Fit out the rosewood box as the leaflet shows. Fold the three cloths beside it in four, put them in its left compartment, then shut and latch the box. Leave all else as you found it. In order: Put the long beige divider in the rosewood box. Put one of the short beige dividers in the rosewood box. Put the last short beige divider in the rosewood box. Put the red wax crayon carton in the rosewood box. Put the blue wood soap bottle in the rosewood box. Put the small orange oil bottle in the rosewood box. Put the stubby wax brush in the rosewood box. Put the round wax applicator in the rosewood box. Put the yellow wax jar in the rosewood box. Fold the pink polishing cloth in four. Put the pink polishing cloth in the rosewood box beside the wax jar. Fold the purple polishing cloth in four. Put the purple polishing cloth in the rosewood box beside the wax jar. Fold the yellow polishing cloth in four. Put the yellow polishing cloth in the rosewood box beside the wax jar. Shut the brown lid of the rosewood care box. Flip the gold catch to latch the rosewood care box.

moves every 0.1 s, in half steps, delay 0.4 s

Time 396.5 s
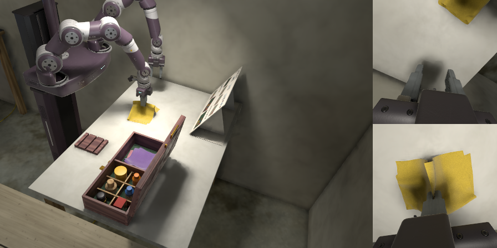C541 R467748572500600500469500405002e429633558 L480729623500600500400500500045e453607623

R498496500
R498490500
R498482498
R498474498
R498470498
R498466498
R496466499
R498466498
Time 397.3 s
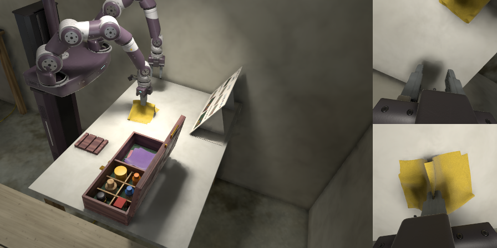C541 R467746572500600500469500405002e429632558 L480729623499600500400499500045e453607623

R498468500
R498468498
R498468498500502500500
R500466498
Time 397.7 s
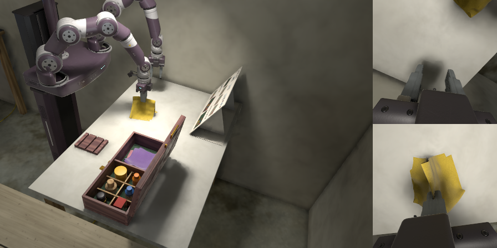C541 R467740572500600500469500405002e427627557 L480729623499600500400499500045e453607623

R501468496500504500500
R503468495500504500500
R501472496500504500500
R499478496
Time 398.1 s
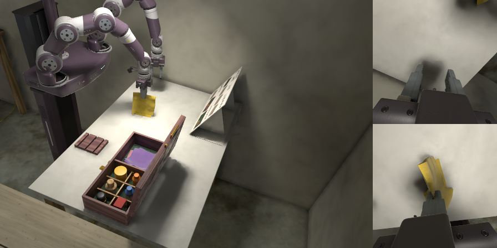C541 R467733572500600500468500405002e424623557 L480729623499600500400499500045e453607623

R499486496
hold
hold
hold
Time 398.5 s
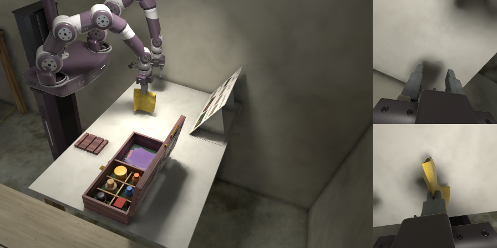C541 R468727571500600500466500406002e422619555 L480729623499600500400499500045e453607623

hold
hold
hold
hold
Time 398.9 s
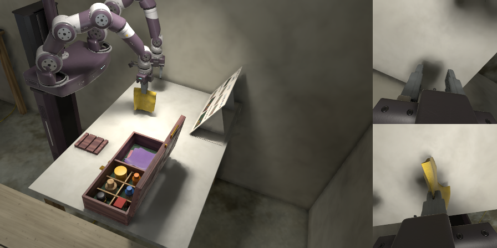C541 R468726571500600500465500406002e422618555 L480729623500600500400500500045e453607623

hold
hold
hold
R501494494
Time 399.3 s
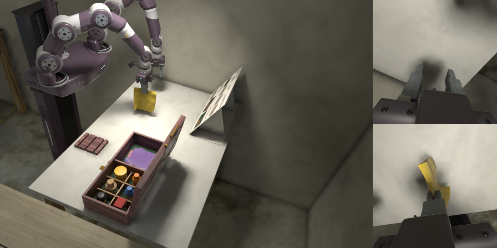C541 R468726571500600500465500406002e422618555 L480729623500600500400500500045e453607623

R504492487
R513486478
R518480469
R523476462
R524476460
R526480456498502498500
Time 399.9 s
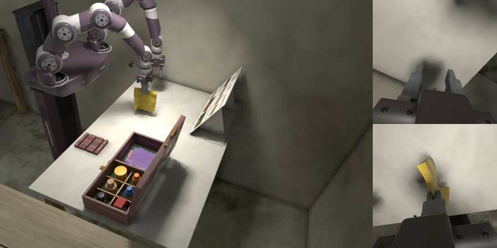C541 R469725570500600500465500406002e422618554 L480729623500600500400500500045e453607623

R525482454497500496500
R527482449497500494500
R527484447497500494500
R526486446497500494500
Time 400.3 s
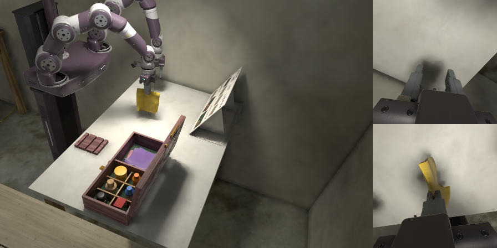C541 R474721563500600500465500406002e423617550 L480729623500600500400500501045e453607623

R526486446497500494500
R524488444497500494500
R518490443497500494500
R514494443497500494500
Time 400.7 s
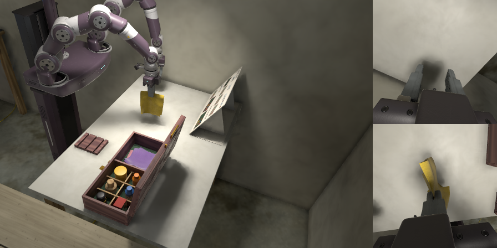C541 R480718553503600499465500406002e424617545 L480729623500600500400500500045e453607623

R510494444
R508496442497500496500
R508496442
R508496442497500496500
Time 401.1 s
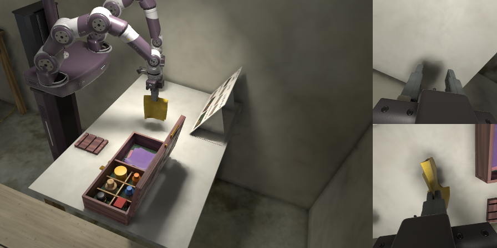C541 R485716541506600498465500406002e425617539 L480729623500600500400500500045e453607623

R506496445
R506498445497500496500
R504500447
R501504451
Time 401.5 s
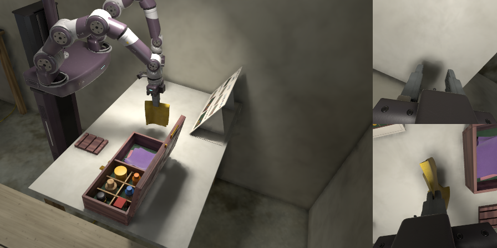C541 R488715530509600497465500406002e426617533 L480729623500600500400500500045e453607623

R496508458500500498500
R490512463
R487516468
R485516470
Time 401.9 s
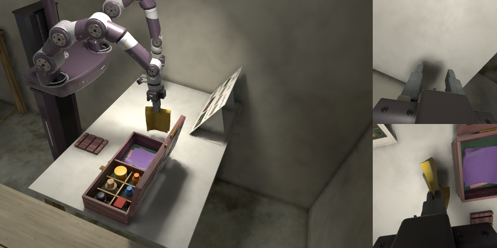C541 R490715518510599496465500406002e426618528 L480729623500600500400500500045e453607623

R485516470
R487516470
R487516470
R486514472
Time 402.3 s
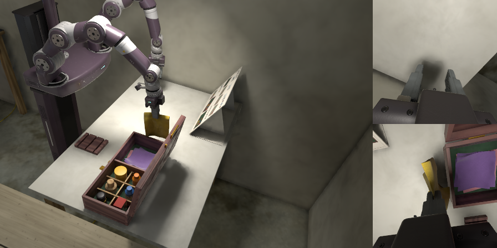C541 R488718510511599496466500406002e426620523 L480729623500600500400500500045e453607623

R486512472
R488510472
R488512473
R488514475
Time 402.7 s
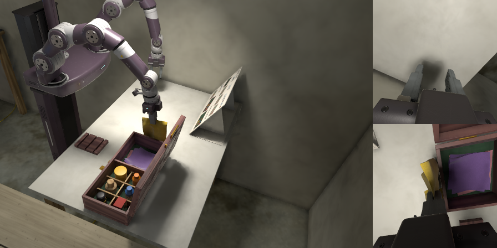C541 R486721504511599496466500406002e426621520 L480729623500600500400500500045e453607623

R489516477
R491516479
R491518481
R491520483
